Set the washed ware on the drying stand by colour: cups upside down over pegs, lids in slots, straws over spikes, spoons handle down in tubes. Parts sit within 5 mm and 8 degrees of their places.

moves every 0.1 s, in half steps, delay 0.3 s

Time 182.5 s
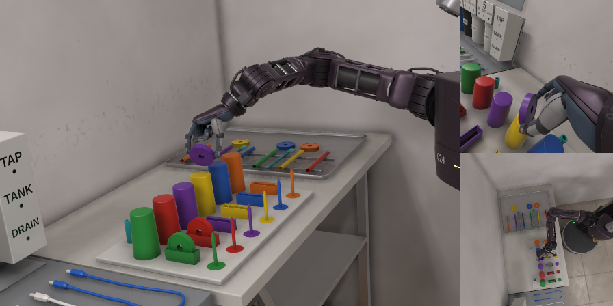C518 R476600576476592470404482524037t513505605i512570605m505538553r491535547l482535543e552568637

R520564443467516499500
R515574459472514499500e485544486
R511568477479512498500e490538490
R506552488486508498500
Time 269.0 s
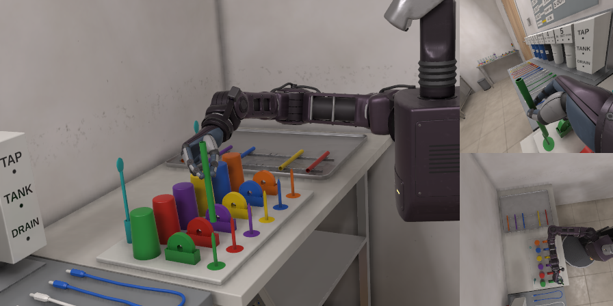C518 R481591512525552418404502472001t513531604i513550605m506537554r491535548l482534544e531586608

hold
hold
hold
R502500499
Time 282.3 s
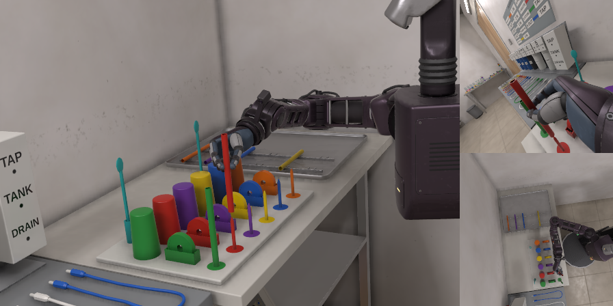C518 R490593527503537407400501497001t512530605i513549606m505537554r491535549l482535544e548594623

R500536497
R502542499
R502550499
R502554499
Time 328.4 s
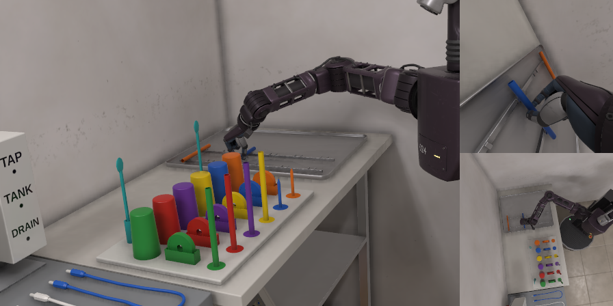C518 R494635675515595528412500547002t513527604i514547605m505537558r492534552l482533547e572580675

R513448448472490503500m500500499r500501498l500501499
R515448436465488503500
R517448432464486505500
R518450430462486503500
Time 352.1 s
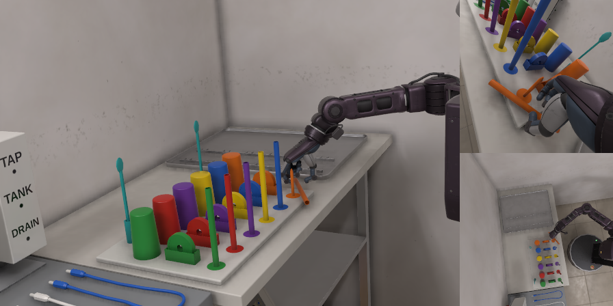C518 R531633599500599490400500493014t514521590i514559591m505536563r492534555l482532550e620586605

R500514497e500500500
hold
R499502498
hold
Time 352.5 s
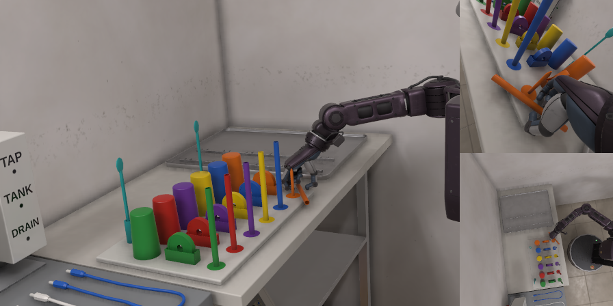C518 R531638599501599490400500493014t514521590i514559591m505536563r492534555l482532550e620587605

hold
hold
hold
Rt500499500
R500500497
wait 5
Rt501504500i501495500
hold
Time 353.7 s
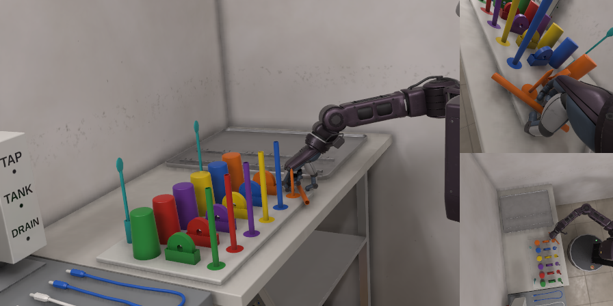C518 R531638599500599490400500493014t514520590i514559591m505536563r492534555l482532550e620587605

hold
Rt500503500i500496500
R499502498i500496500
Rt500498500i500496500
R500500497i500496500
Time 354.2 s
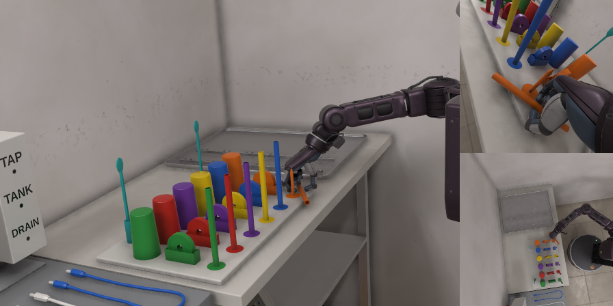C518 R531638599500599490400500493007t515525590i515553591m505536562r492534555l482532550e620587605

R500500497i500496500
R500500497i501496500
Ri501495500
hold
Ri500496500
Rt500502500i500499499
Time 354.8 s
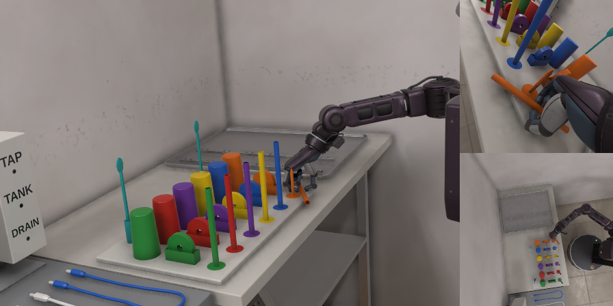C518 R531638599500599490400500493007t515523590i516548591m505536562r492534555l482532550e620587605

Rt500505499i500497498m500500498r500500498l500501499
Rm500500497l501500498
Ri501496498r500500498l501501498
Ri501495498m500500497r500500498l501500498
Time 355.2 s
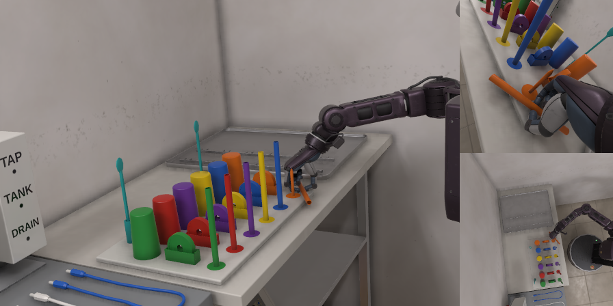C518 R531638599500599490400500493005t515523590i516545591m505536562r492534555l482532550e620587605

Rt500502499i501496498r500500498l500500498
Rm500500497r500500498l500500498
hold
Rm500500498r500500498l500501498
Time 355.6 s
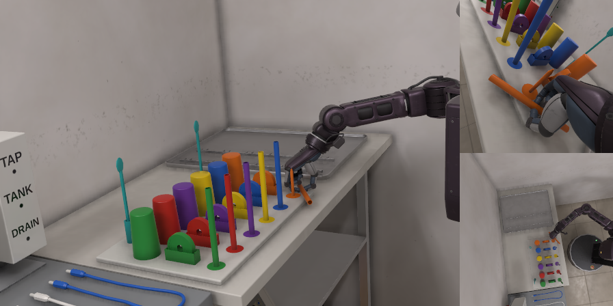C518 R531638599500599490400500493002t515526590i516545591m505536559r492534553l482533547e620587605

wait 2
R499482498m500501499r500501498l500501499
R499460498499500498500
R499440498494502499500
R500436497487504502500
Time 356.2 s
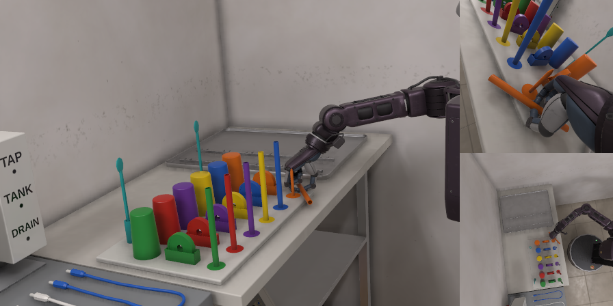C518 R531638599501599490400500493002t515526590i516545591m505536556r492534550l482534544e620587605

R499446498476508505500
R496460498468510507500
R496472498463512507500
R496474498462512509500
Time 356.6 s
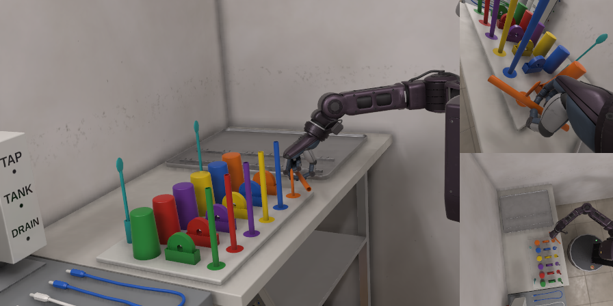C518 R531629599500599485400499494003t515526590i516545592m505537555r492535548l482535544e621584605

R499476498462512509500
R498478497462512509500
R496478495460512507500
R495478496460512507500
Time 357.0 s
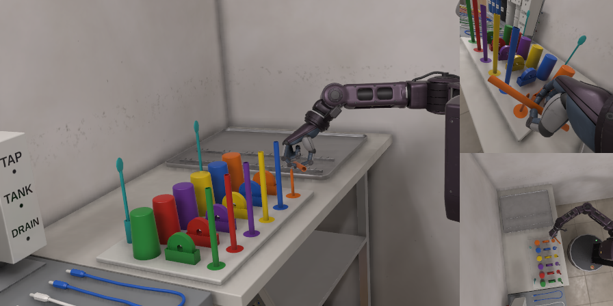C518 R530622598493593463400494503003t515526590i516545592m505537555r492535548l482535544e622586605

R495478494463510507500
R495480494463512507500
R495478494462512509500e507520500
R495480494462512509500e507520500
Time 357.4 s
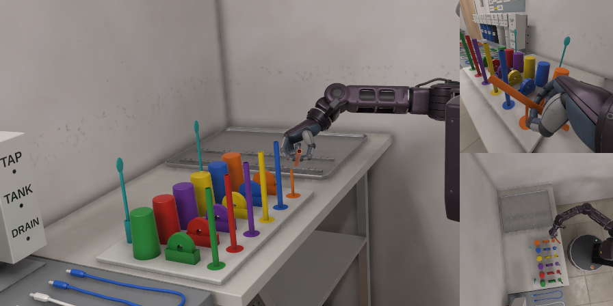C518 R529617597485579440401491513003t515526590i516545592m505537555r492535548l482535544e623590605

R495480494462512509500
R494480492462512509500
R494480492462512509500
R493480490460512507500
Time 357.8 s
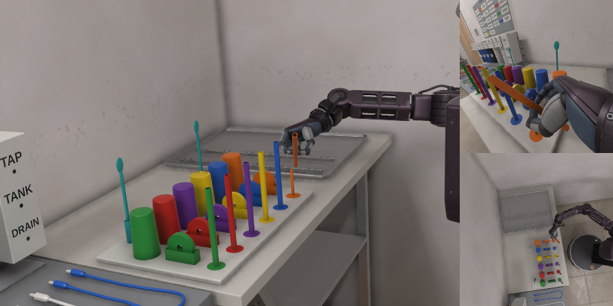C518 R528612596475557422403491524003t515526590i516545592m505537555r492535548l482535544e625596605

R494480489460512507500
R494480489462512509500
R494482489462512509500e509542488
R494482489462512509500e505552484
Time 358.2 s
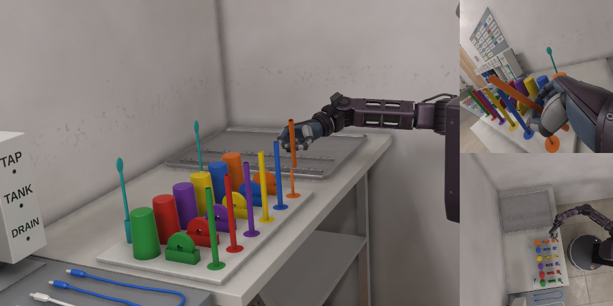C518 R527608594466536413406493533003t515526590i516545592m505537555r492535548l482535544e626600604

R494482489463510507500e505548484
R496482491468510507500e504540485
R496486491474508505500e502532486
R497490492482506503500e502524489
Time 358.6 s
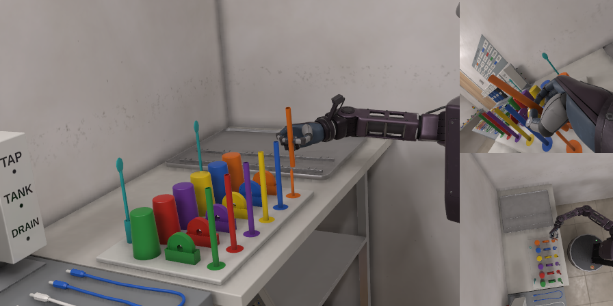C518 R525603593458510410409498542003t515526590i516545592m505537555r492535548l482535544e628608602

R496494495491504502500
hold
R500498497498500501500
hold
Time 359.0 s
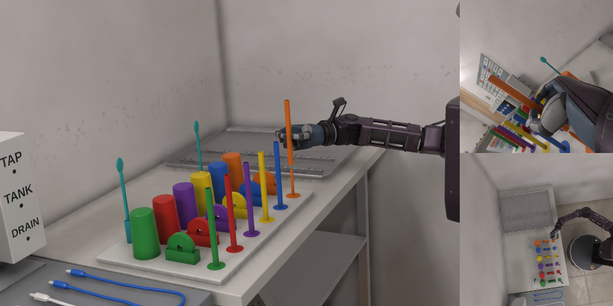C518 R524600592452491412412504547003t515526590i516545592m505537555r492535548l482535544e629615599

hold
R502508499
R502518499
R502522499
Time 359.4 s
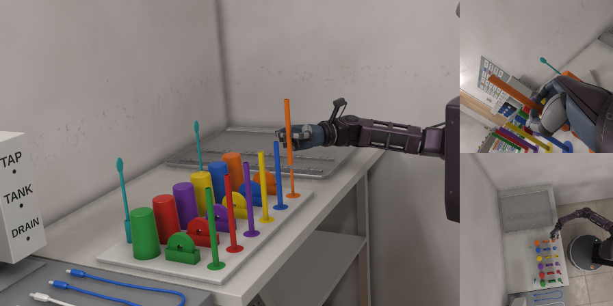C518 R524599592452490413412504548003t515526590i516545592m505537555r492535548l482535544e629615599

R500520497
R499518496
R499516496
hold
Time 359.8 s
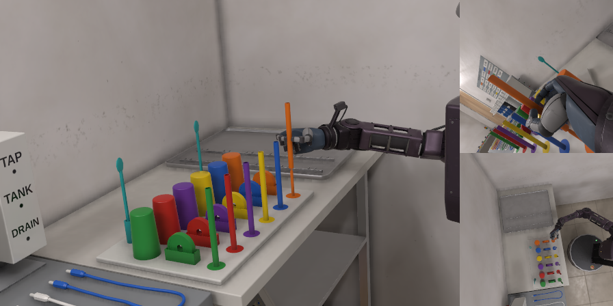C518 R525602592452490413412504548003t515526590i516545592m505537555r492535548l482535544e629617598

hold
hold
R502510499
R502522499500500497500
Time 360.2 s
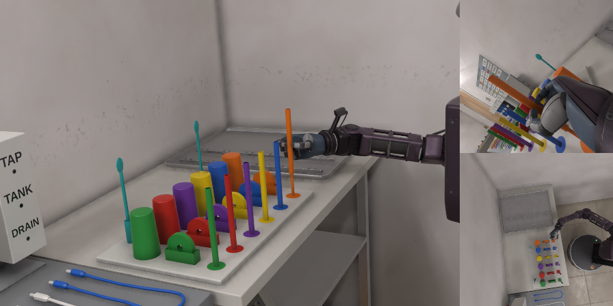C518 R525605592452490413412504547003t515526590i516545592m505537555r492535548l482535544e628619597

R500532497
R499538496
R500544497
R500546497
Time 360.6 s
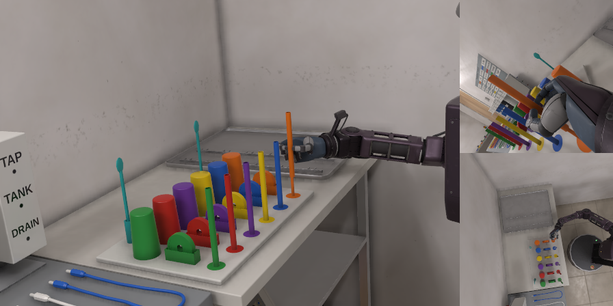C518 R525608592452490413412505548003t515526590i516545592m505537555r492535548l482535544e629620596

R500538497
R500530497
hold
R499506498
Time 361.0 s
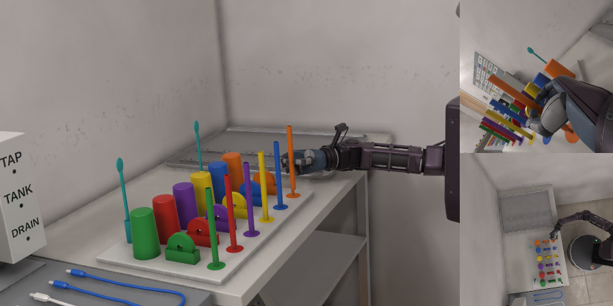C518 R525617592452490413412505547003t515526590i516545592m505537555r492535548l482535544e628624594

hold
hold
hold
R500498497500498500500t500501499i500498499
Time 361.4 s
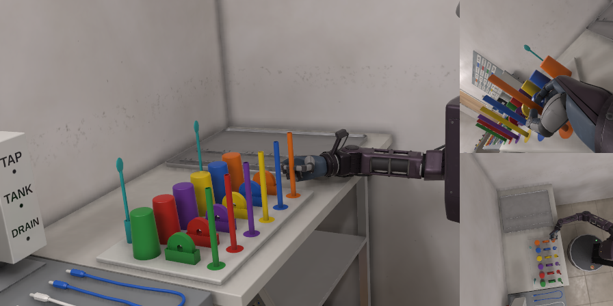C518 R525620592452491413412505547003t515526590i516545592m505537555r492535548l482535544e627626592

Rt501500500i500499500
Rt500498500i500502500
R500498500t500495501i500504499
R507494512t499490500i499514499m500500502r500500502l500500501
R515486526500502500500t498485501i497522499m500499504r500498503l500498502
R521470539t498490500i497517500m500500505r500499505l500499502
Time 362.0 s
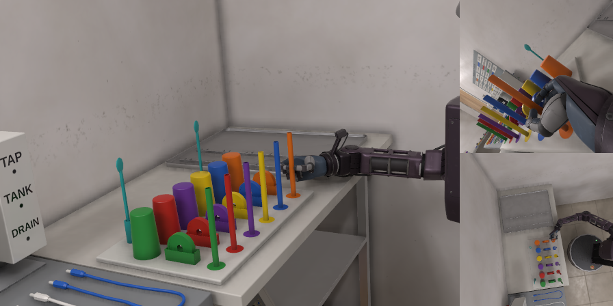C518 R525620592453490412412505547004t515525590i516547592m505537555r492535548l482535544e627626592

R525450544t498495500m500500505l501498503
R526434545t499499499r500501503
R527426547m500500502r500500502l501499502
R526430545
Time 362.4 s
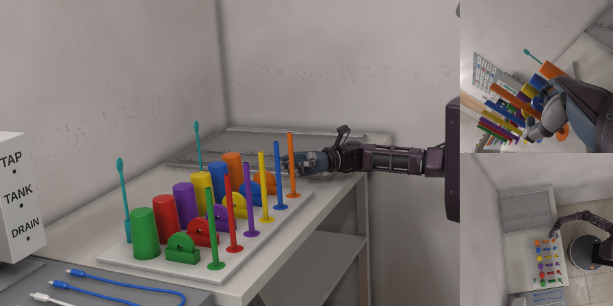C518 R527617597452490413412505547028t513511591i514566591m505536559r492534551l482533545e628624594

R523440541r500500501l500500501
R517456530l500500501
R513470520l500500501
R507484510l500500501
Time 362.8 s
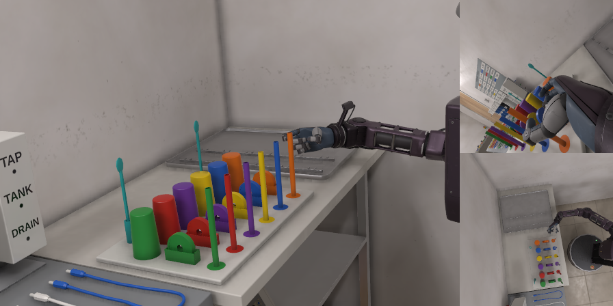C518 R533602607452490413412505547030t512511591i513569591m505537562r492534555l483532548e631615599

hold
hold
R500498497l500501501
hold
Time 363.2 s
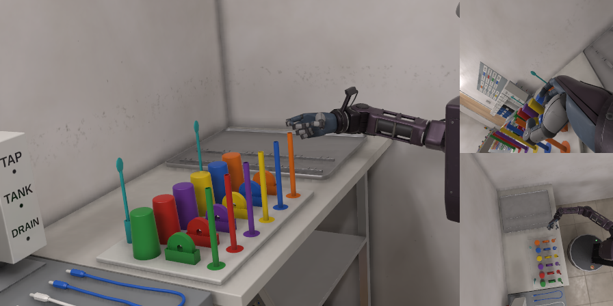C518 R535597612452490413412505547030t512511591i513569591m505537562r492534555l482532549e631612600

hold
hold
hold
hold
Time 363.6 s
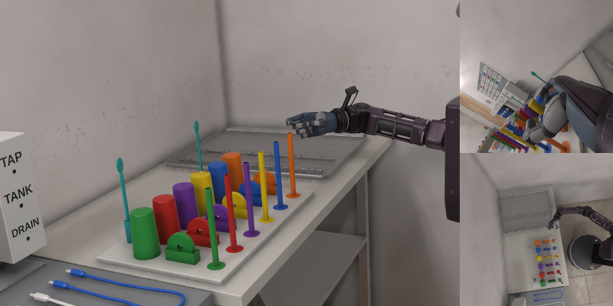C518 R536597612452490413412505547030t512511591i513569591m505537562r492534555l482533550e631612600

hold
hold
hold
hold
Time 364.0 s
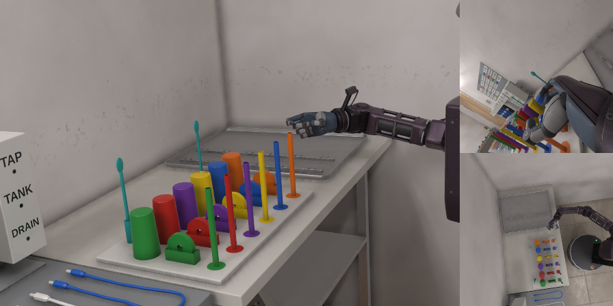C518 R536597612452490413412505547030t512511591i513569591m505537562r492534555l482533550e631612600

done
